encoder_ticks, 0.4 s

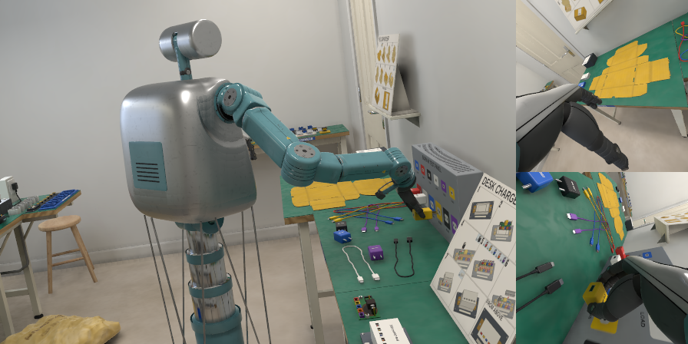R joints -23 53 28 84 91 -48 -91, 366 -592 881, 33 -32 -89, 71 71 0, 30, tips 15 23 124, 24 69 125, 6 69 125. L joints 14 6 -19 143 -4 -115 18, 375 165 1015, 0 0 -100, -100 0 0, 96, tips 15 12 123, 21 -106 124, 4 -106 125. Torso joints 378. Base. Camera -1151 -1555 1424, 67 72 -20, 70 -69 -15
1791,2650,2361,3000,3083,1497,1015,30,15,23,124,24,69,125,6,69,125,2207,2114,1835,3671,2003,741,2248,96,15,12,123,21,-106,124,4,-106,125,378,0,0,2048

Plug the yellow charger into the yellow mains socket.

1789,2636,2371,3002,3087,1505,988,15,17,48,117,23,56,122,5,57,121,2207,2114,1835,3672,2003,741,2248,96,15,12,123,21,-106,124,4,-106,125,378,0,0,2048
